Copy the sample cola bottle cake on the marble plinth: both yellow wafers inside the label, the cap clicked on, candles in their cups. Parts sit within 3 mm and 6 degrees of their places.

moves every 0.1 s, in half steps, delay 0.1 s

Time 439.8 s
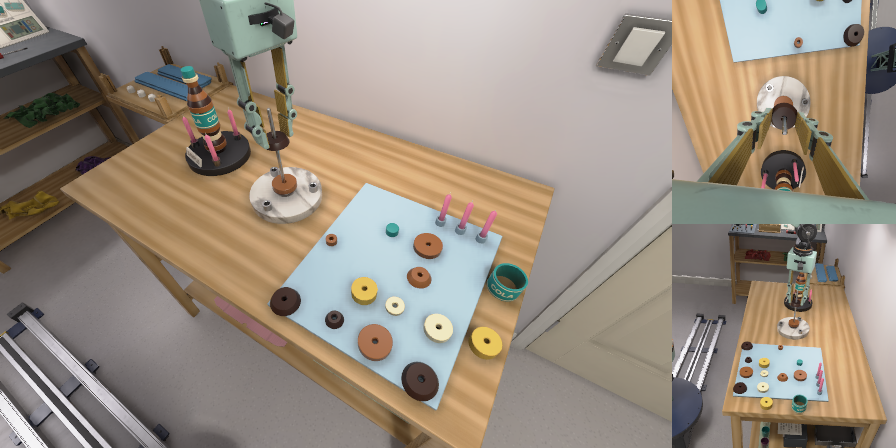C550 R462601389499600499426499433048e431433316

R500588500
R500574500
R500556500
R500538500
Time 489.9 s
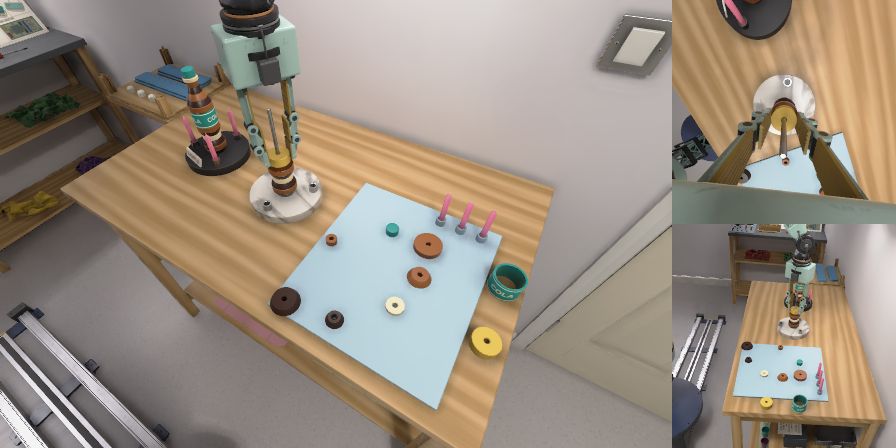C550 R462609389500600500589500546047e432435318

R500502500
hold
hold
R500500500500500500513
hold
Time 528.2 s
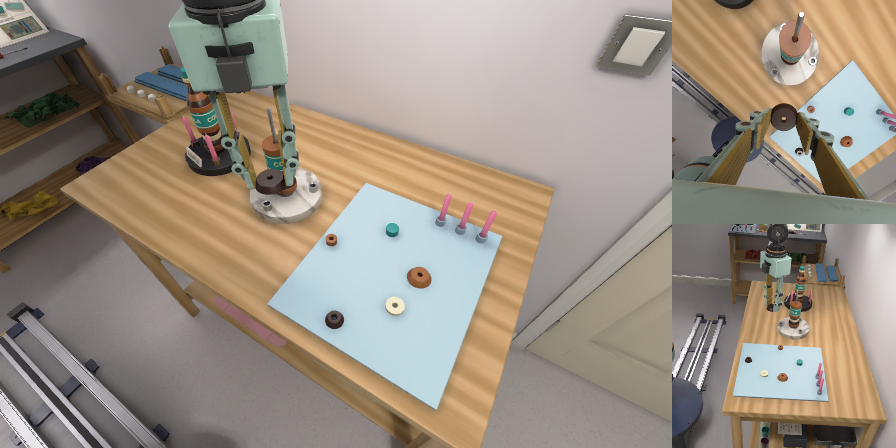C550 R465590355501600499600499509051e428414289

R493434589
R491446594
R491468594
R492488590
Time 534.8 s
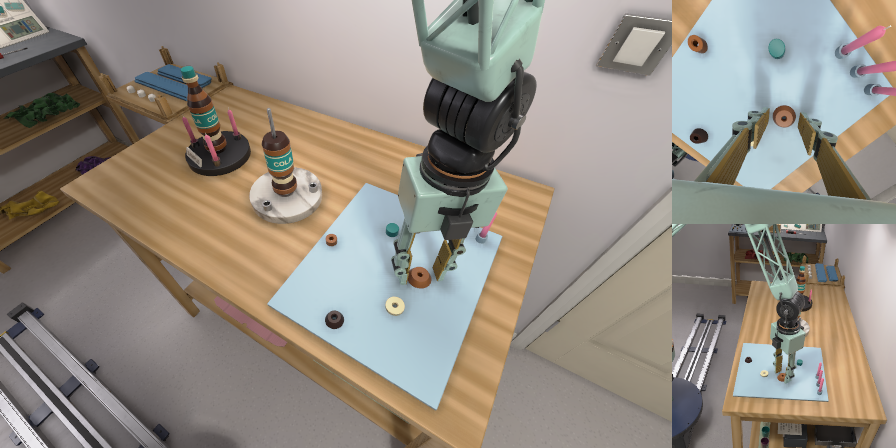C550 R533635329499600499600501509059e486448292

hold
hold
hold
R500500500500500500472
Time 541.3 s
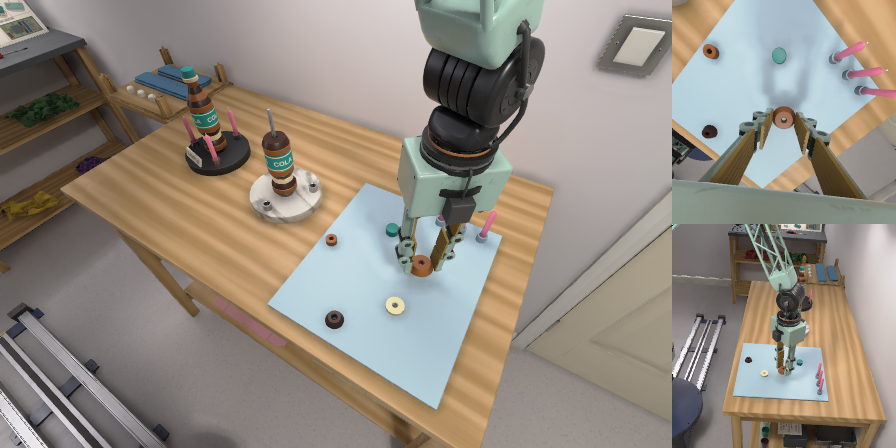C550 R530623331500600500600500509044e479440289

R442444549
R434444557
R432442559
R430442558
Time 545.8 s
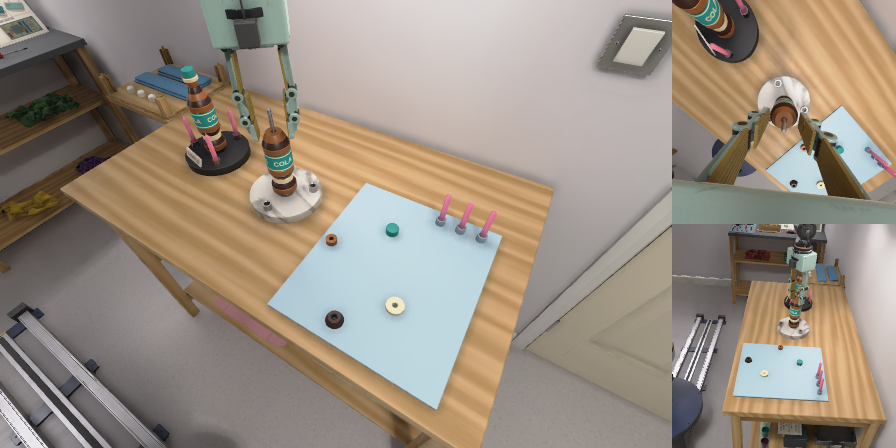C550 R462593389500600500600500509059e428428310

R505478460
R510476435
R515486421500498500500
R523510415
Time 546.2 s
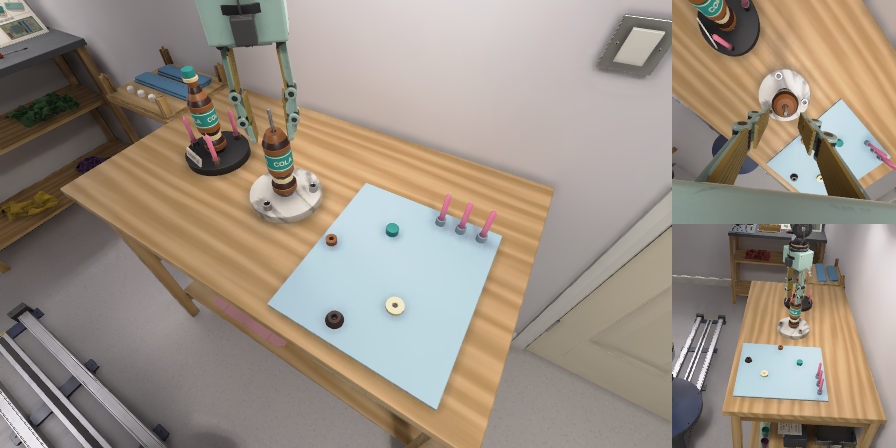C550 R463590382500600500600500509059e428423304

R532530413498496500500
R536546414498496502500
R536548414498496502500
R536546412498496500500
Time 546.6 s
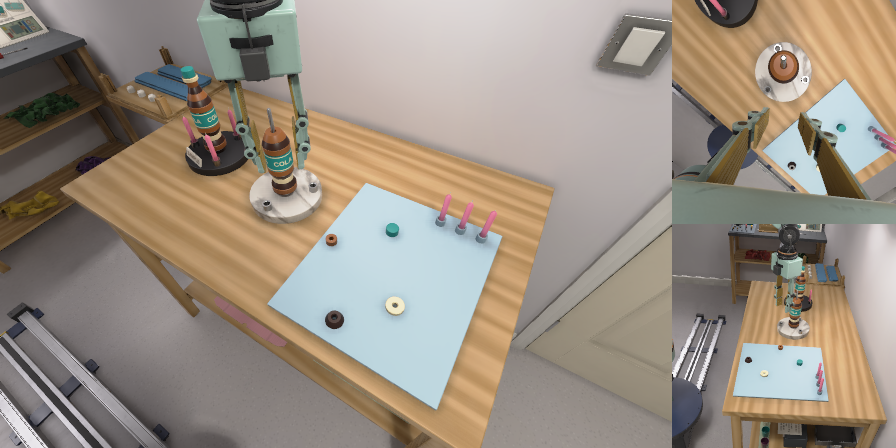C550 R469596361499600501599501512059e435420295

R536548414497496497500
R534546411497496497500
R536548414496494499500
R536548412
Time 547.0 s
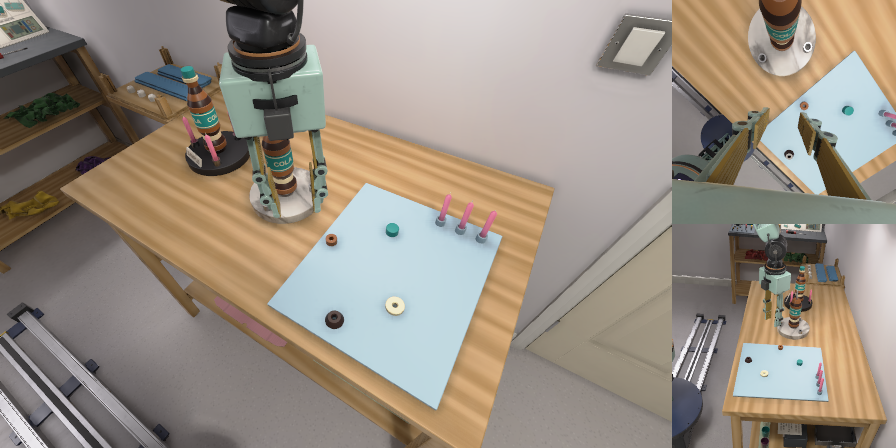C550 R477607343500600501599500515059e444421292

R536548414498496498500
R534548413498496498500
R536548414497496497500
R535546416496496499500
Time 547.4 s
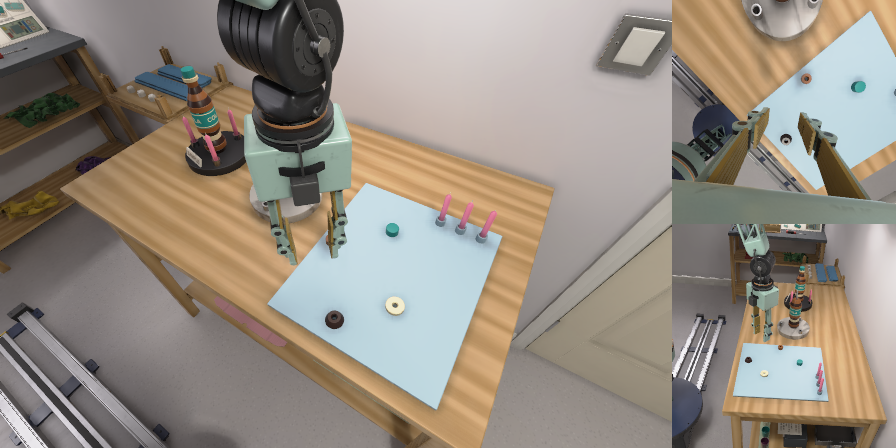C550 R484617324499600501598501519059e455424288

R532542421496496499500
R526534438498496498500
R516524456
R507510477
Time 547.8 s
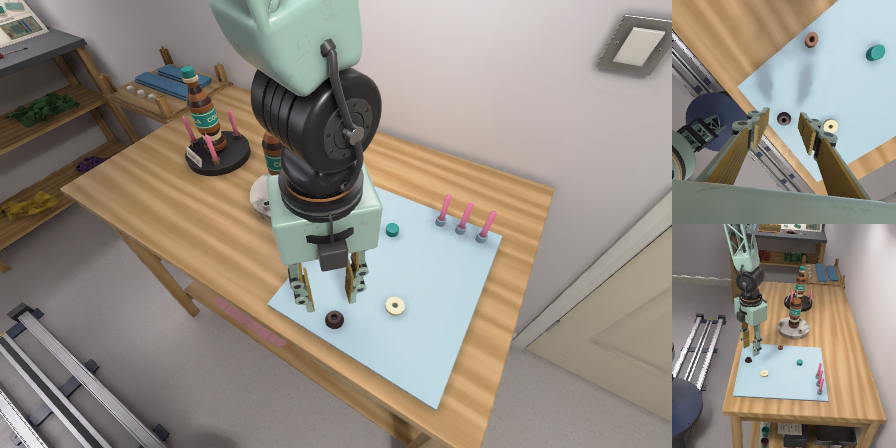C550 R491625309499600502598501522059e466428284

hold
hold
hold
R500502500498500500500
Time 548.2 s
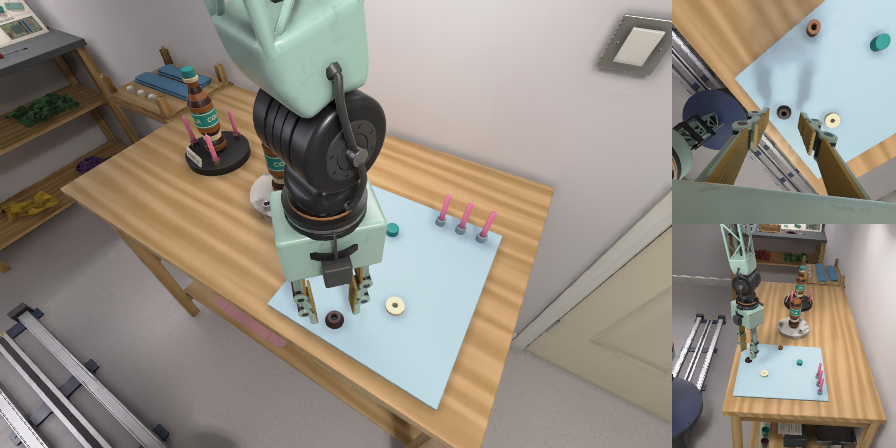C550 R491626308500600501598500522059e466428284

hold
hold
hold
R500514500500500500487
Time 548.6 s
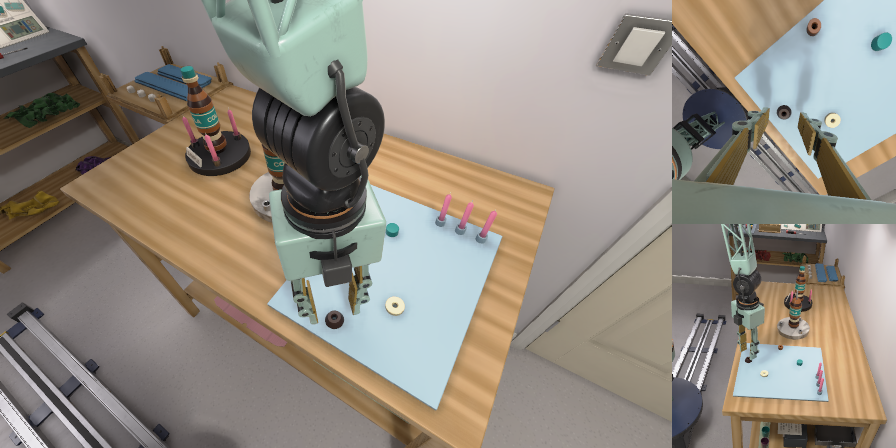C550 R491626308500600500598500522059e466428285

R500530500
R502538502
R500534500
R500526500
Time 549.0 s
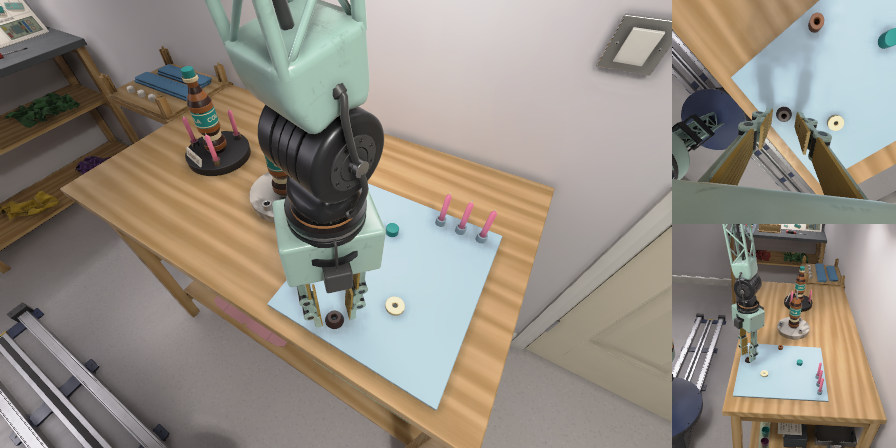C550 R491631308500600500598500522046e469432288

R500520500
hold
hold
hold
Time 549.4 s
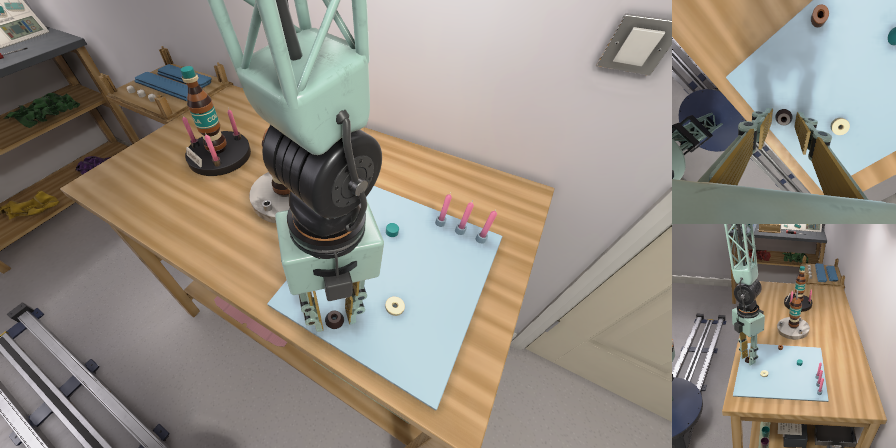C550 R491635308500600500598500522046e472436290

R500500500
R500502500500500500482
hold
hold
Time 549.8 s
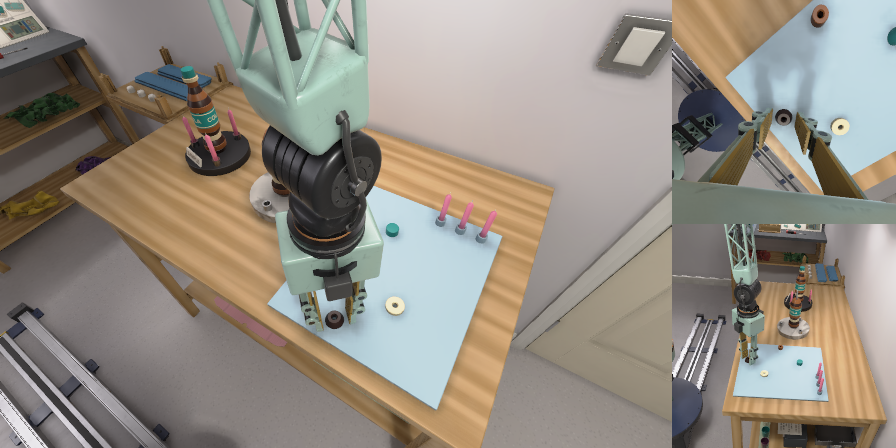C550 R491635308500600500598500522046e472436290

hold
hold
hold
hold
R500500500500500500496
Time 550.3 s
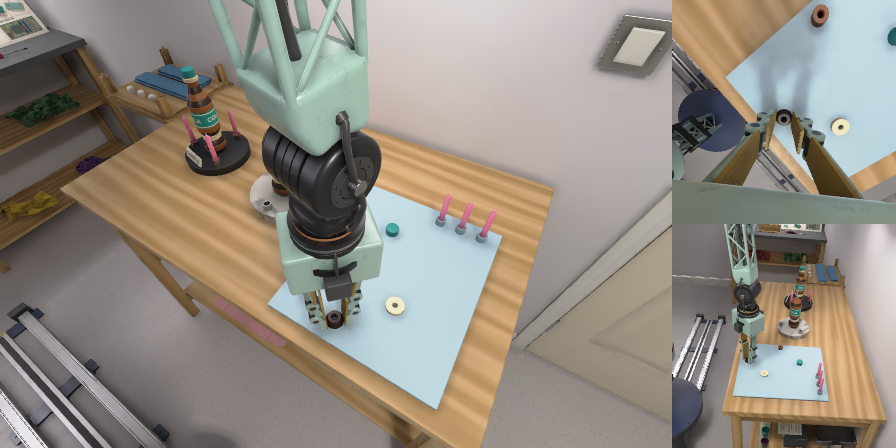C550 R491636308500600500598500522030e472436290

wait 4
R500498500
R500496500
R500494500
R500494500
R500492500
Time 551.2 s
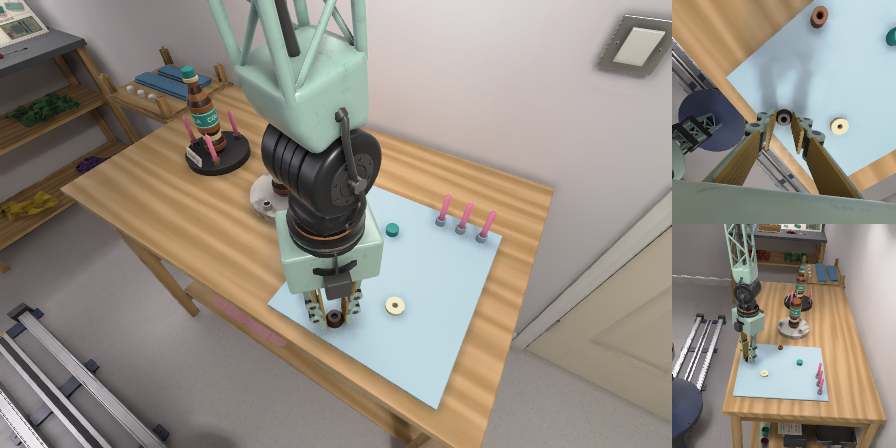C550 R491634308500600500598500522030e471435290

R500488500
hold
hold
hold
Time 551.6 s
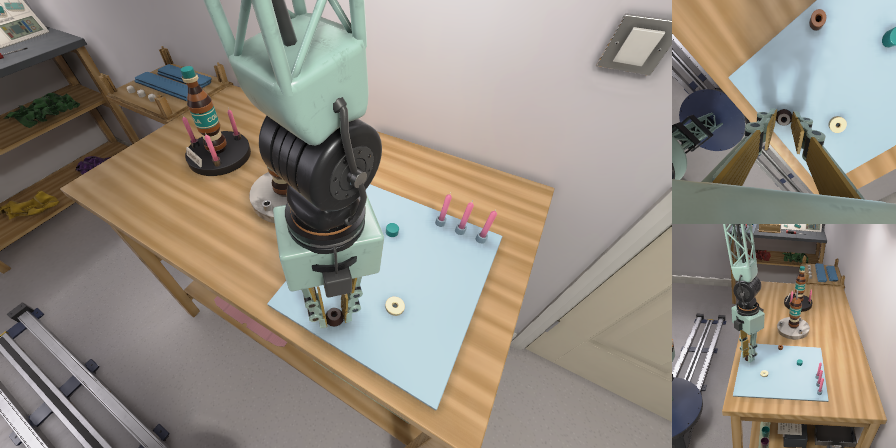C550 R491633308500600500598500522030e470434289

hold
R500478500
R499456504
R492440519
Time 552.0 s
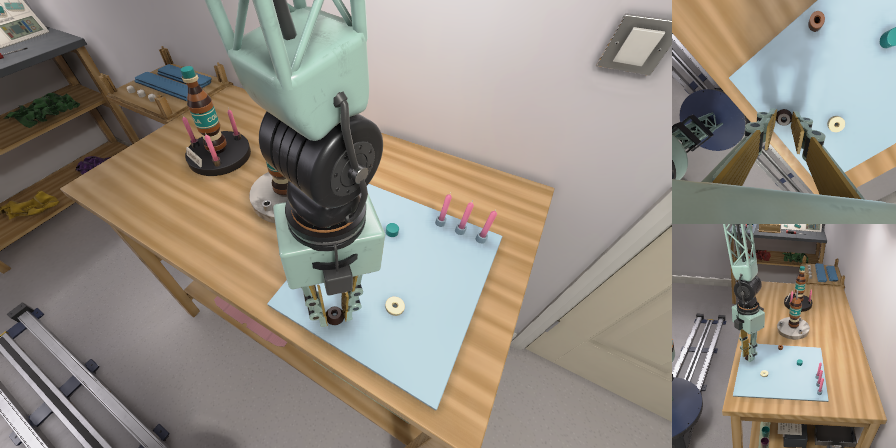C550 R491628308500600500598500522030e467430286

R485440538
R478438561
R473436576
R469440585
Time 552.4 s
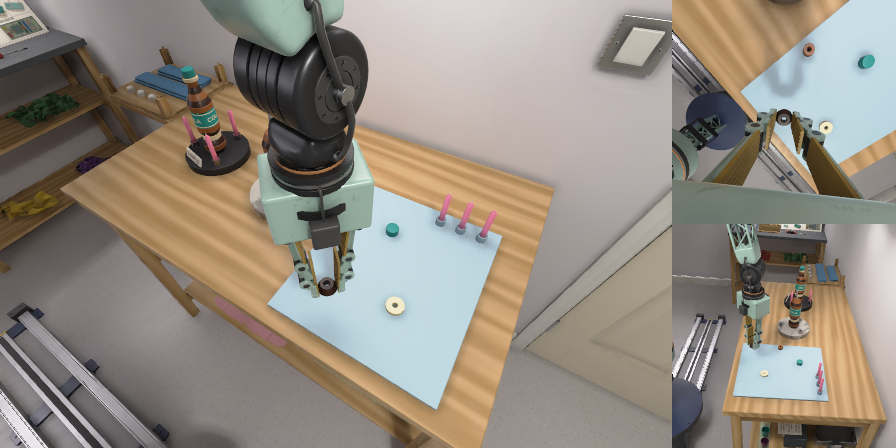C550 R487615319501600499598499522030e454422285

R468438587
R468438587
R468438589
R468438587
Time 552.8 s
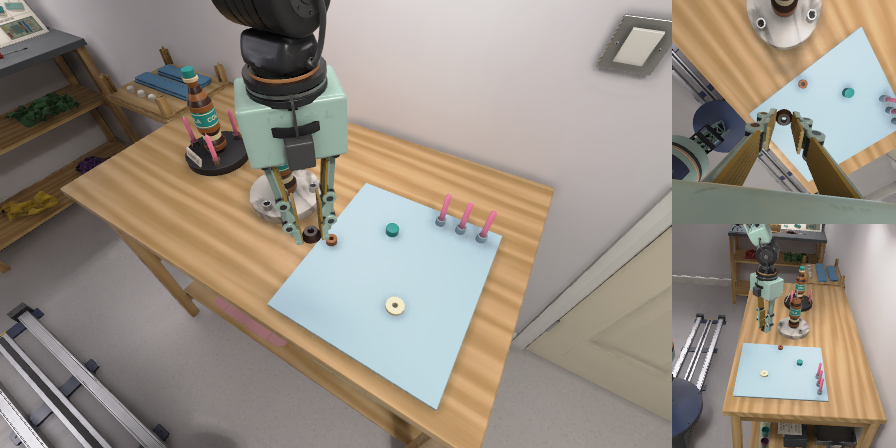C550 R480602337501600499598499522030e442418287

R468438587
R468438587
R468438589
R468438587
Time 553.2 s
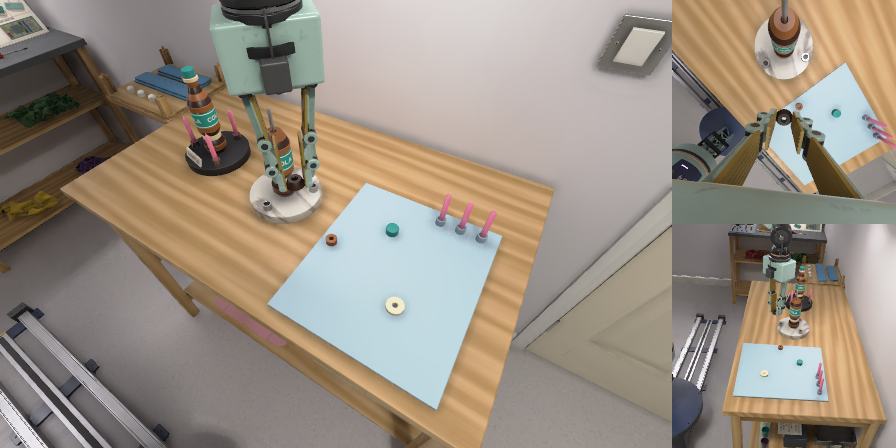C550 R474588356501600499598499521030e433416289

R468440587
R467444591
R467450591
R468466589
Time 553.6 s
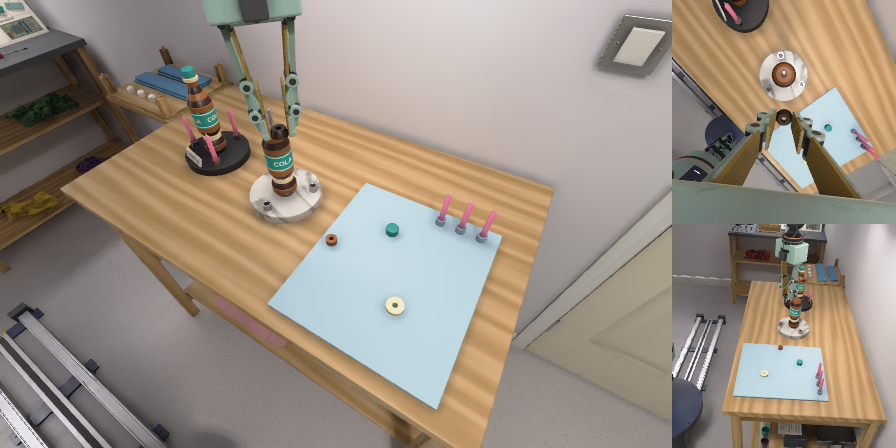C550 R467576374501600499598500521030e427416293

R469486583
R477504569
R483508548
R492508525
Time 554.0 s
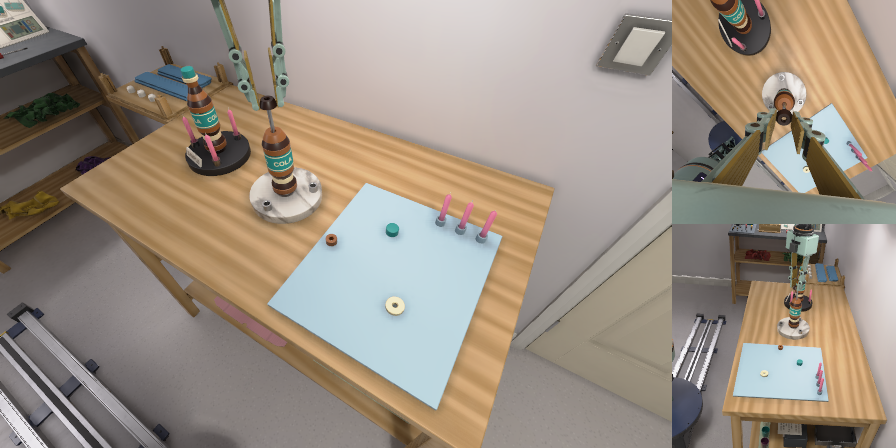C550 R462574387500600498598500522030e425420300

hold
hold
R500500500
hold
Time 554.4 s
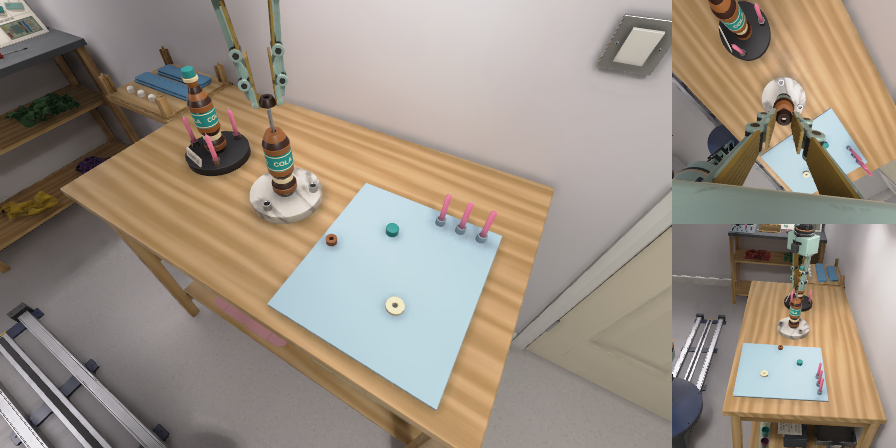C550 R462575389500600500598500522030e425420301

hold
hold
R500508500
R500514500
R500520500
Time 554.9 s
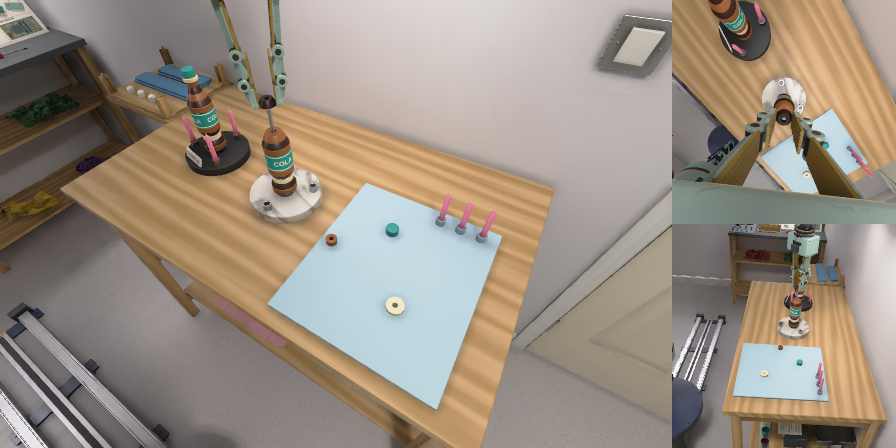C550 R462576389500600500598500522030e425421302

R500520498
R500528500
R500538500
R500542500
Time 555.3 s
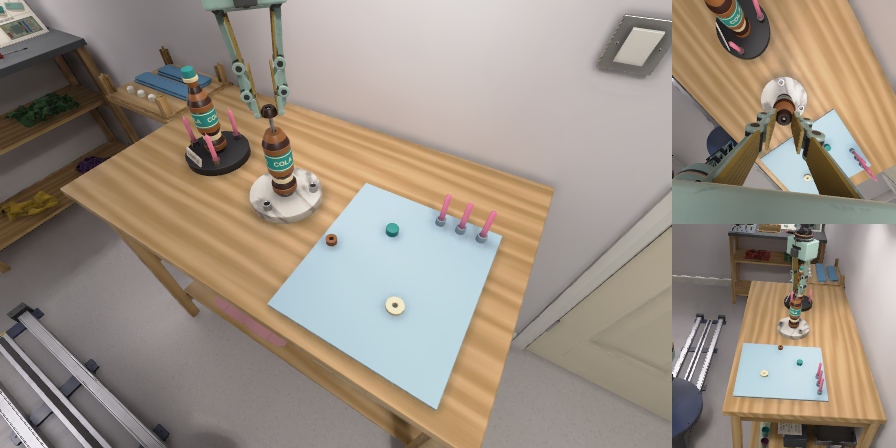C550 R462581389500600500598500522030e426422304

R502538500
R500530500
R500522500
R500510500
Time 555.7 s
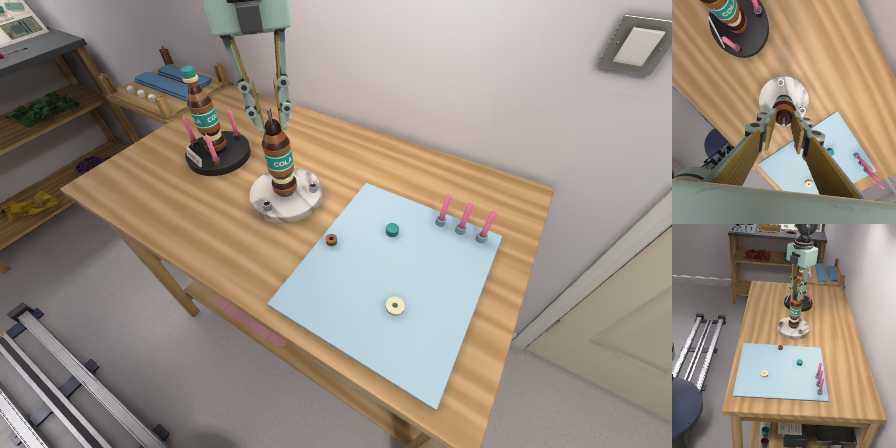C550 R462589389500600500598500522030e428426308

hold
R500500500
hold
R500500500500500500515
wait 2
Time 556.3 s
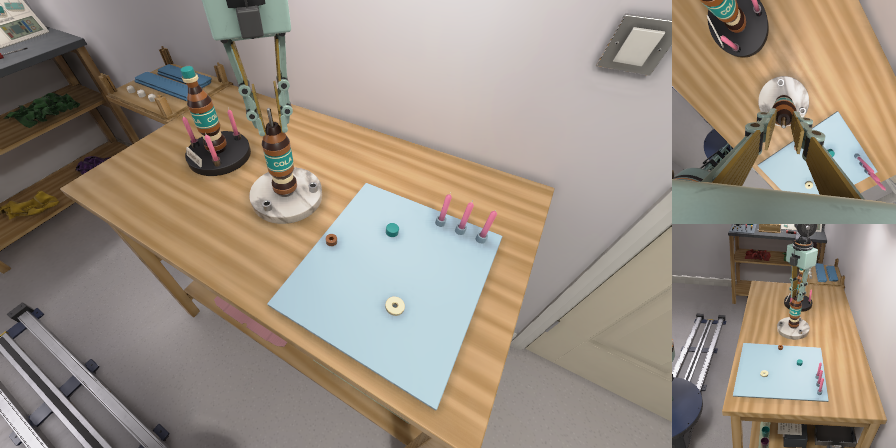C550 R462590389500600500598500522030e428426308

hold
hold
hold
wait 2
R505488479
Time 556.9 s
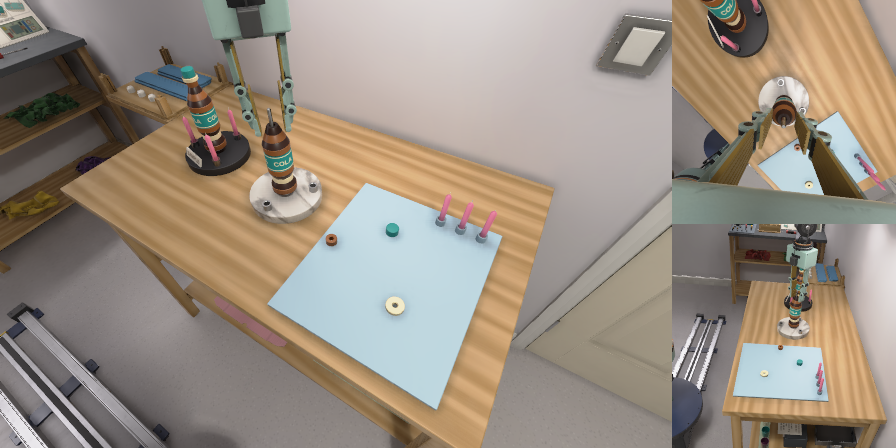C550 R462590389500600500598500522046e428426308

R510480457
R520482439
R528504437
R538536439
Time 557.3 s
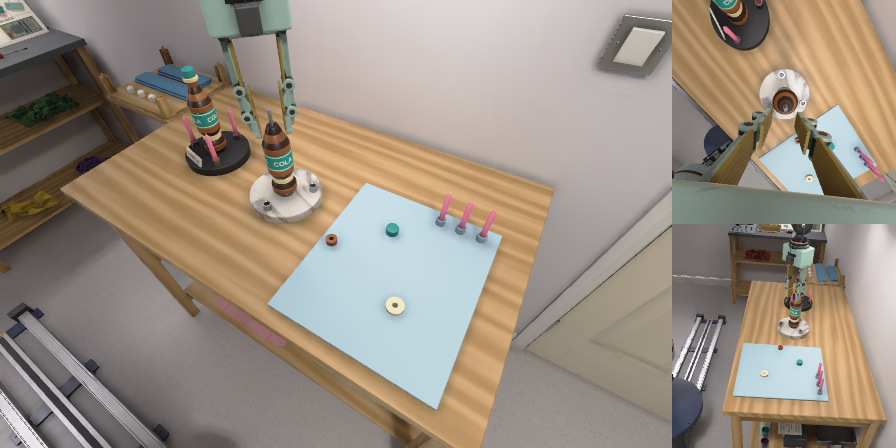C550 R465587380500600501598500522046e429421300

R545562444
R550582450
R551586446
R551584446
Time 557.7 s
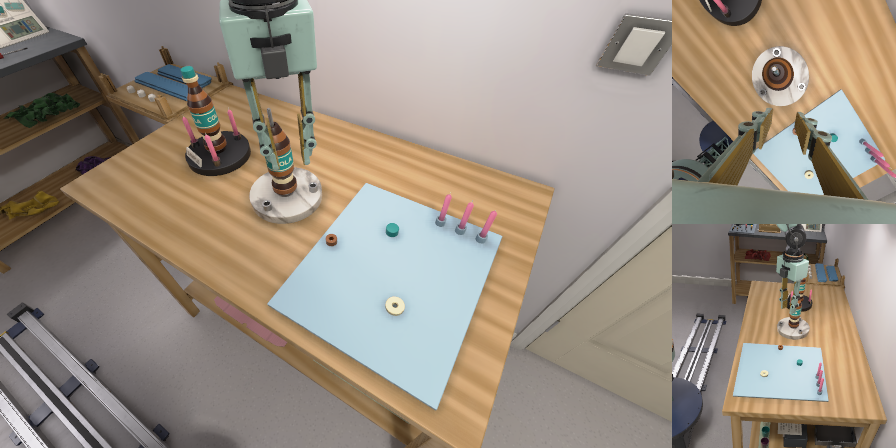C550 R474600368499600500598501522046e439426303

R551584446
R551582448
R548578451
R537562461
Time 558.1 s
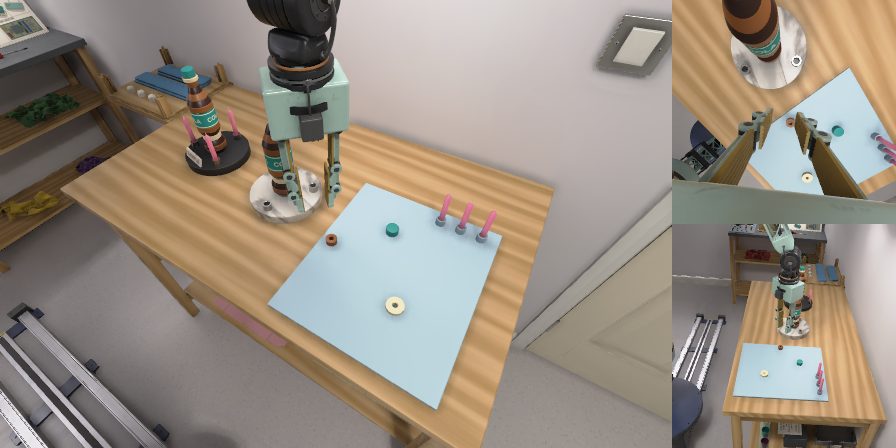C550 R485618357499600500598501522046e452434306

R525542473
R514520485
hold
hold
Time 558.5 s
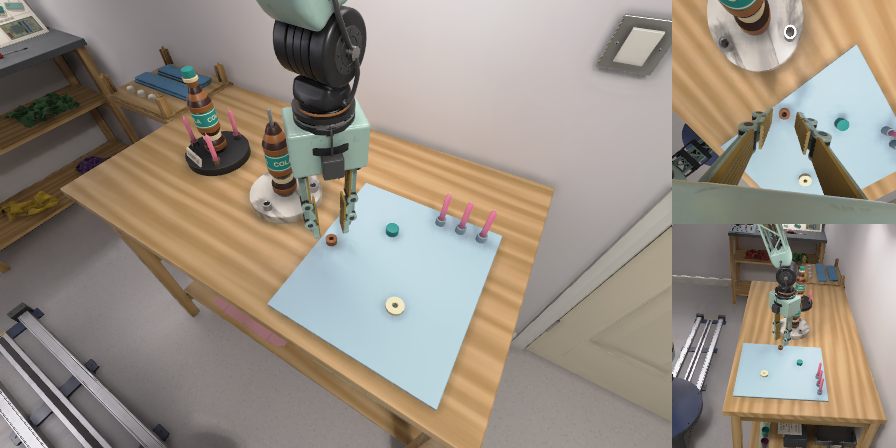C550 R490626352499600500598501522046e457437307

hold
hold
R500516500500500500490
R500530500
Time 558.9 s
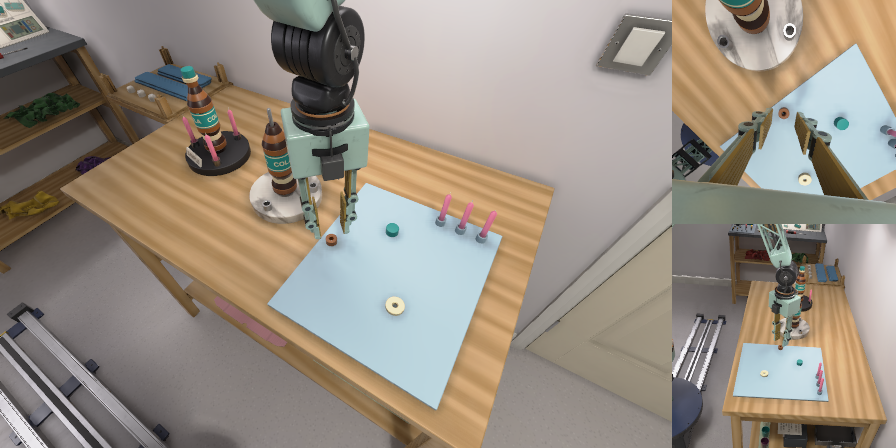C550 R490626352500600500598500522046e456437307

R500538500
R500534500
R500526500
R500520500
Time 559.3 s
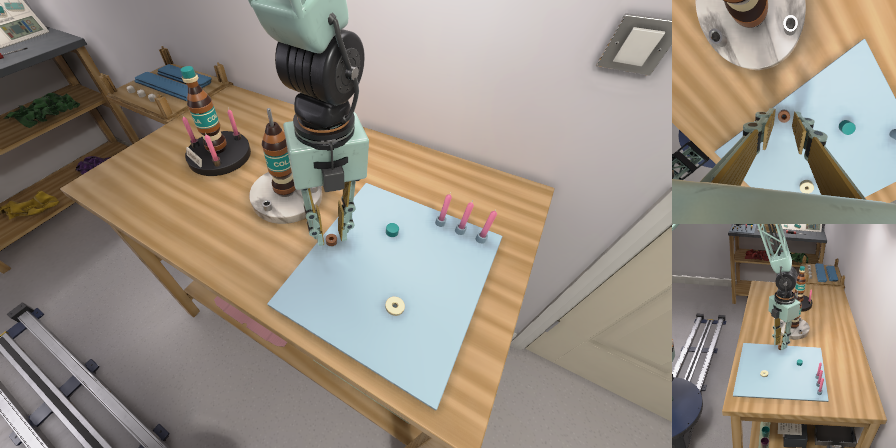C550 R490634352499600500598501522036e460443311

R500508500
hold
hold
hold
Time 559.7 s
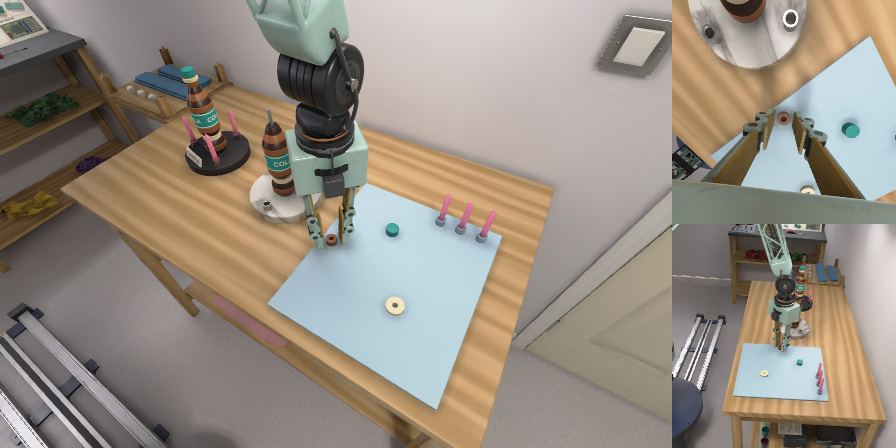C550 R490635352500600500598500522036e460444312

R500500500500500500482
hold
hold
hold
hold
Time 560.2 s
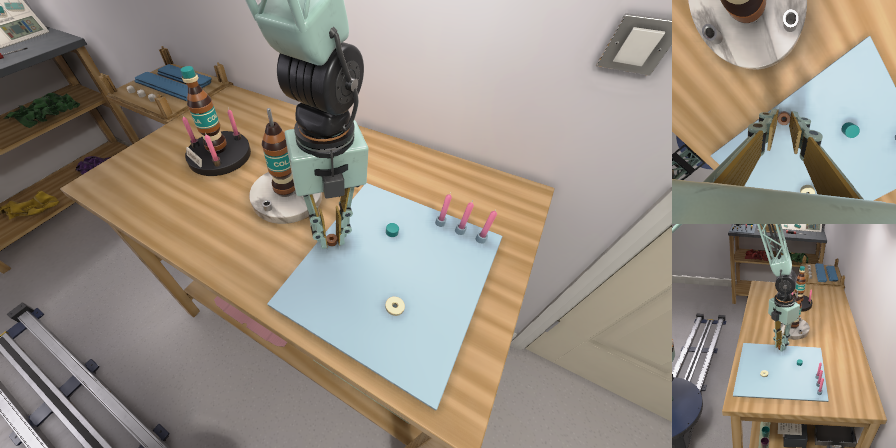C550 R490635352500600500598500522024e460444312

hold
R500500500500500500490
hold
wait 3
R500474500
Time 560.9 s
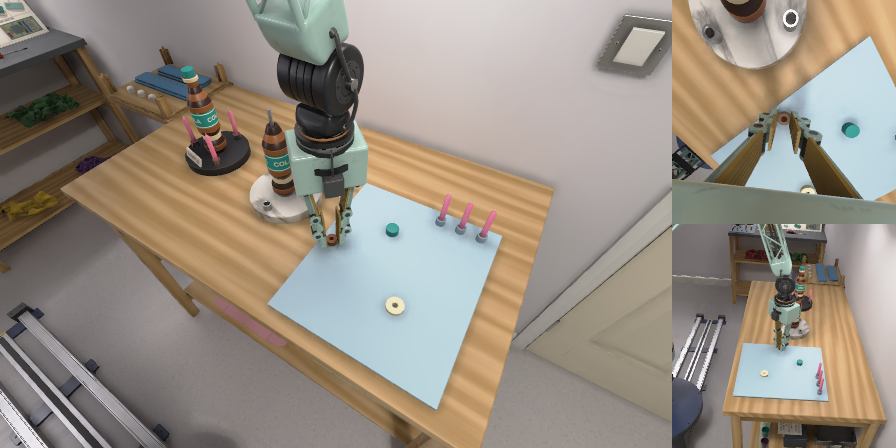C550 R490635352500600500598500522023e460444312

R498448502
R490420510
R482412525
R471406539
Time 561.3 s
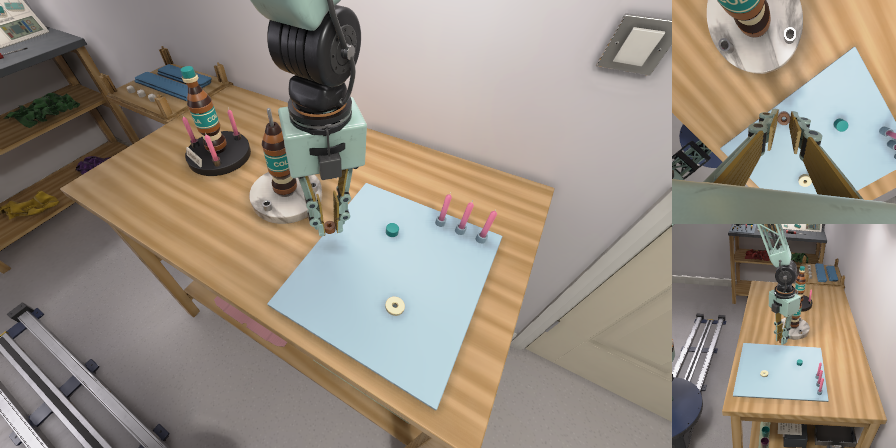C550 R489623353500600501598500522023e456437307

R462404549
R461406557
R459406554
R459408554
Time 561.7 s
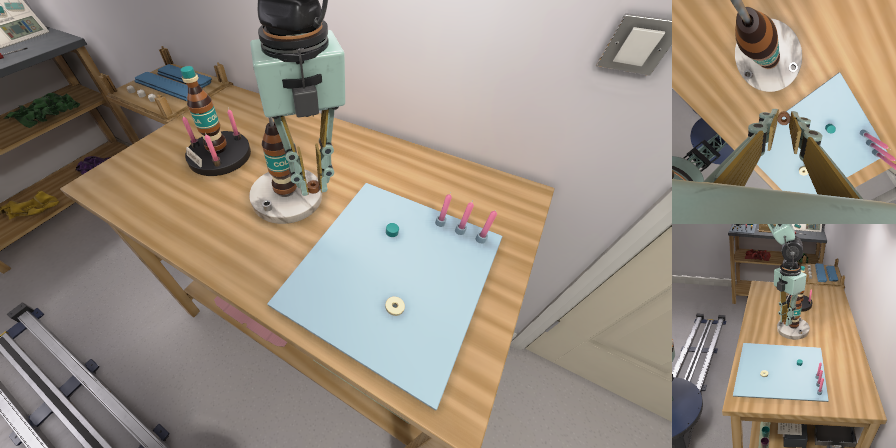C550 R480600365501600500598499522023e440425300

R459408554
R459408556
R459410556
R456426562
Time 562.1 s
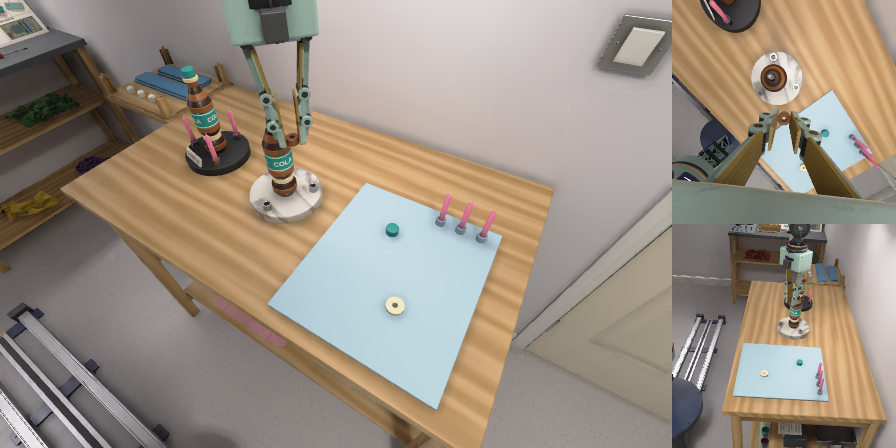C550 R472583375501600500598499522023e432420297

R450448567
R456480562
R465500548
R482508527
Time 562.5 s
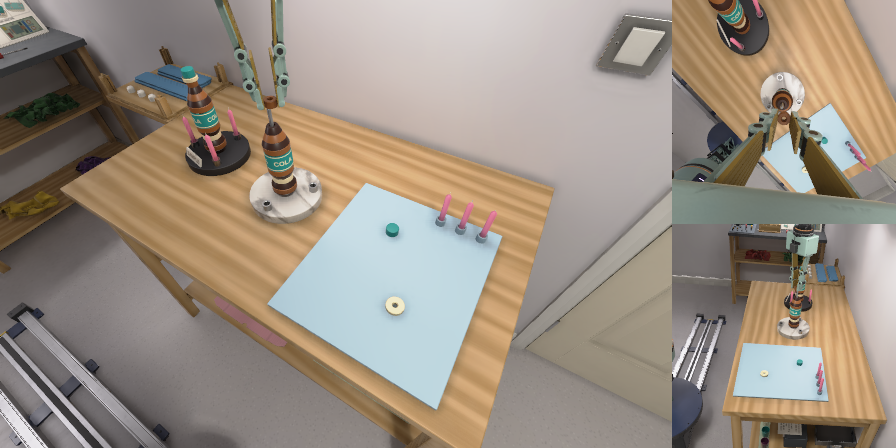C550 R462574388500600499598500522023e425420301

hold
hold
hold
hold
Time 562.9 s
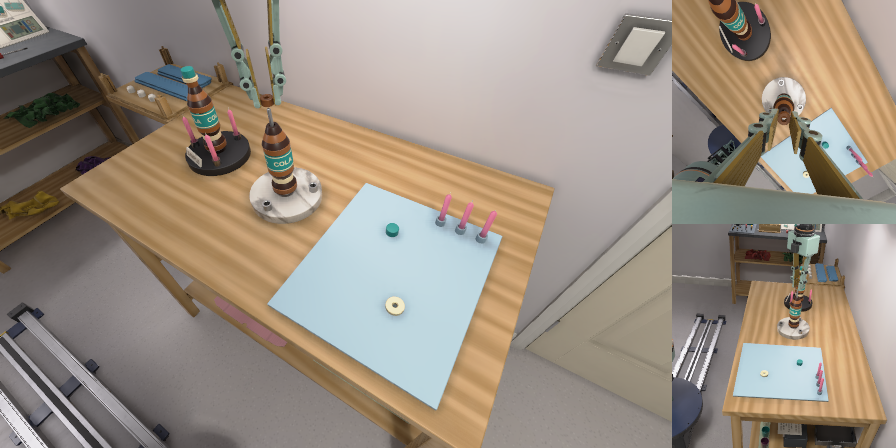C550 R462575389500600500598500522023e425420301

R500508500
R500516500
R500522500
R500522500
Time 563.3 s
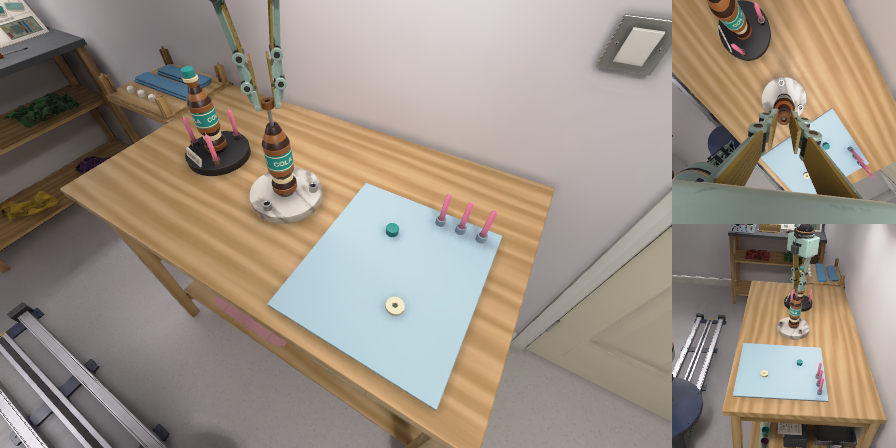C550 R462578389500600500598500522023e426421303

R500530500
R500538500
R500536500
R500524500
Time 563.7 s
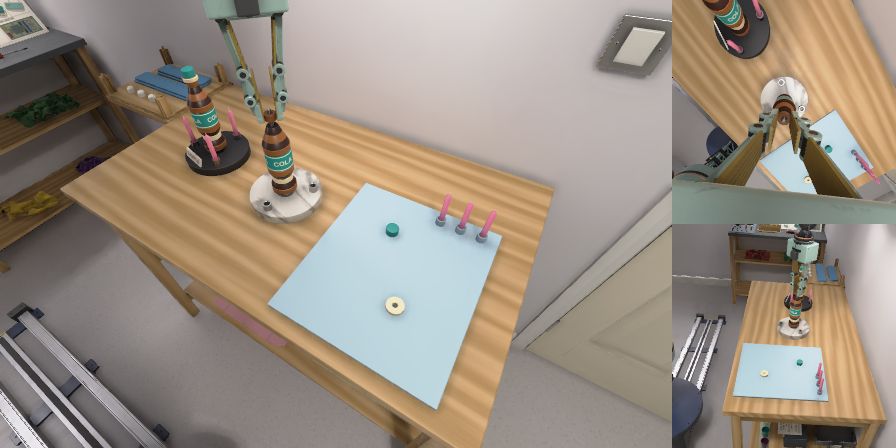C550 R462585389499600500598501522023e427424306

hold
hold
hold
hold
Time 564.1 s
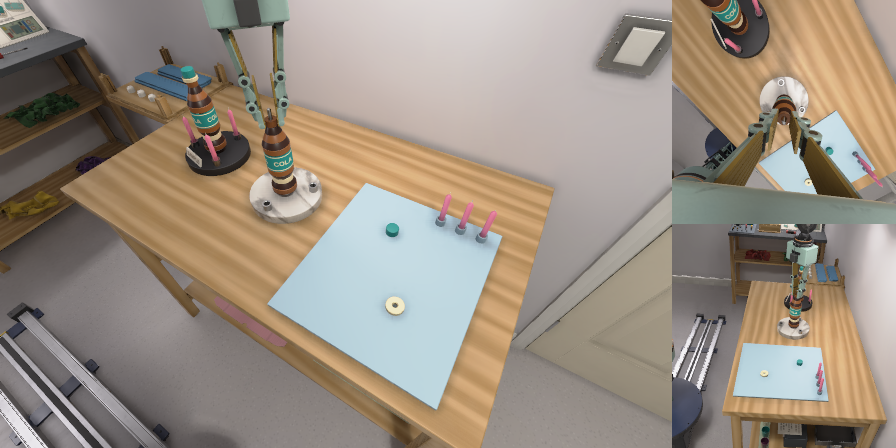C550 R462586389500600500598500522023e427424306

R500502500500500500512
hold
hold
hold
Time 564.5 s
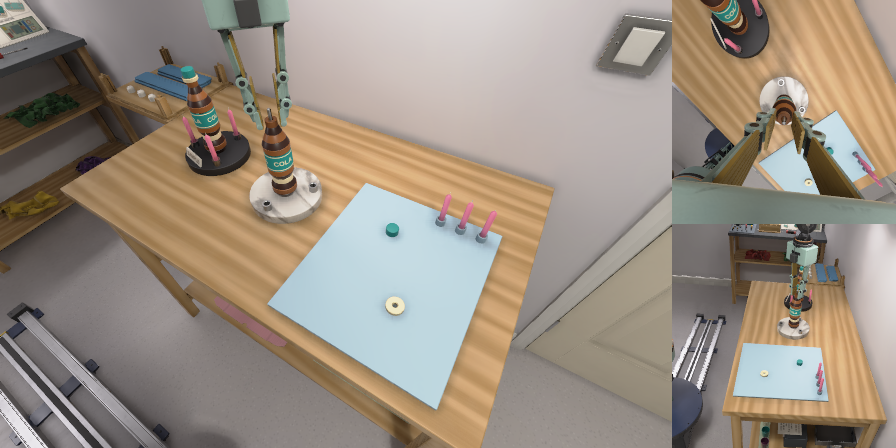C550 R462586389500600500598500522035e427424306

hold
hold
R504490480500500500510
R511480459
R520478439
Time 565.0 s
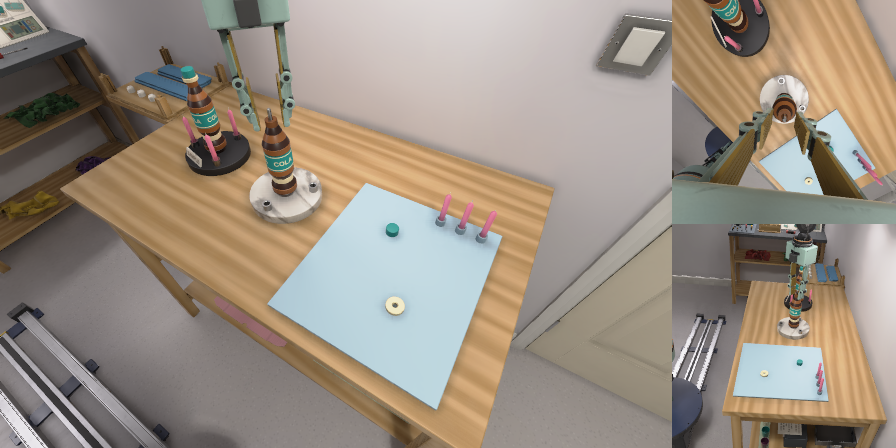C550 R462585387500600500598500522046e427424305

R530490431
R543516426498500500500
R555534426
R559550429
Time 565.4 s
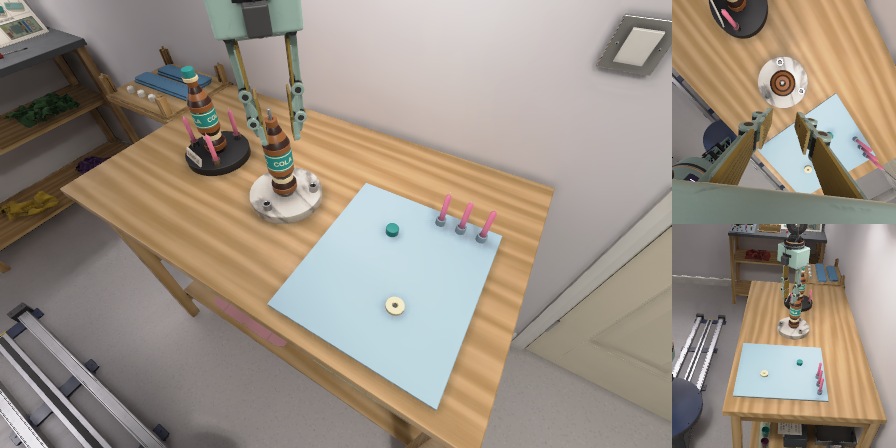C550 R469585372500600501598500522046e429418296

R561550430
R561550430
R561550430
R559550429
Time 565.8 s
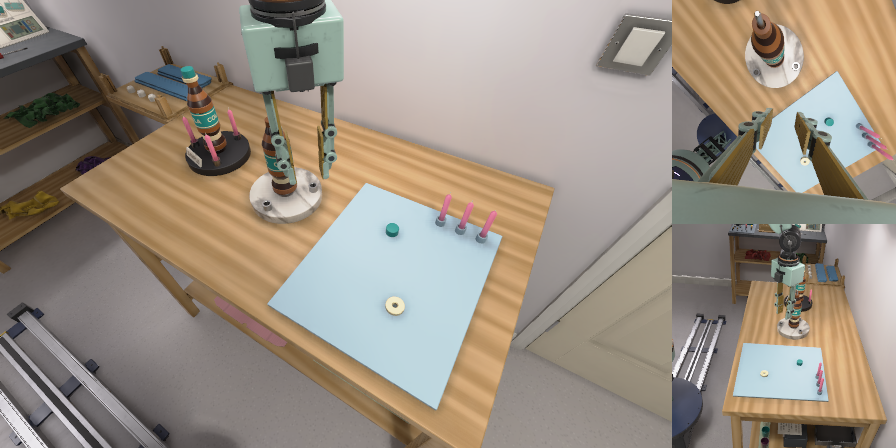C550 R482596357499600501598501522046e439420293

R561550430
R561552430
R561552430
R559550429
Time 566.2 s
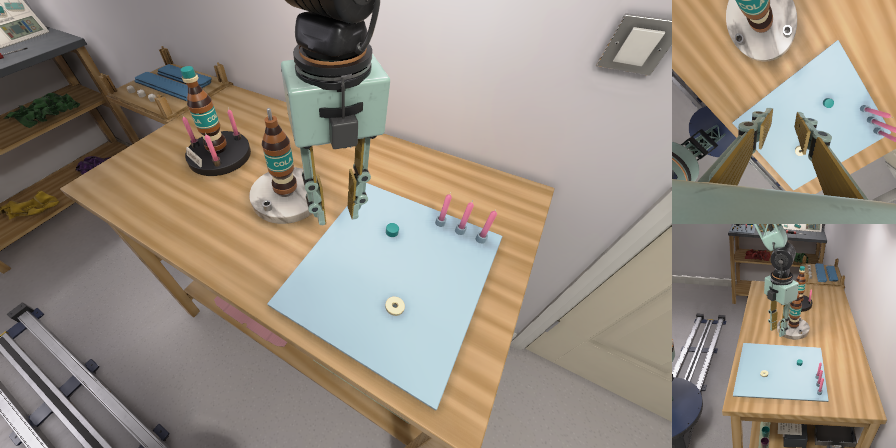C550 R495607342499600501598501522046e451424291

R561550430
R561550430
R561550430
R558550431
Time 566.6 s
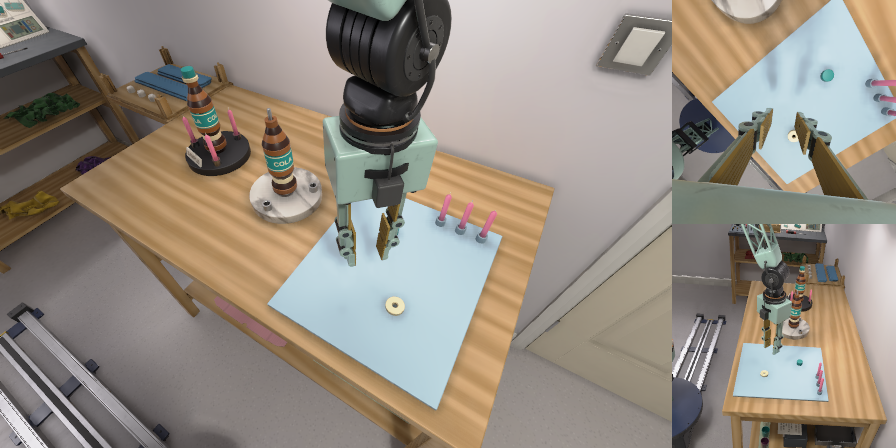C550 R508617327499600501598501522046e464429288

R555544436
R544536450
R530524466
R514512483
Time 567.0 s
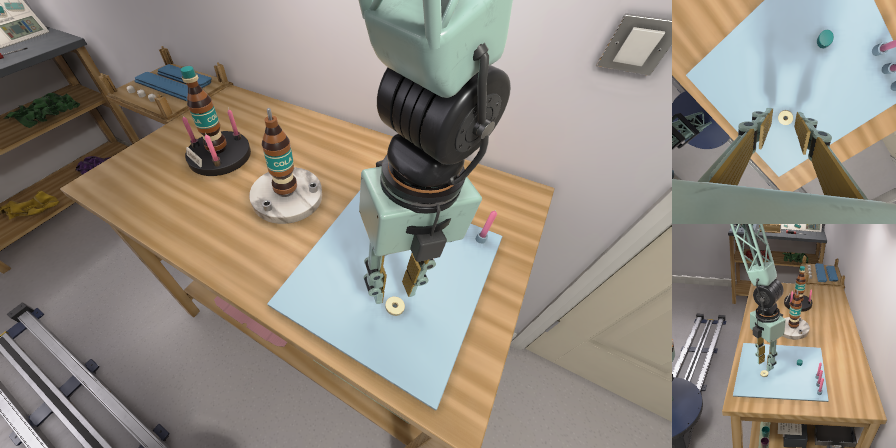C550 R518627314499600501598501522046e478436283

R505504495
hold
hold
hold
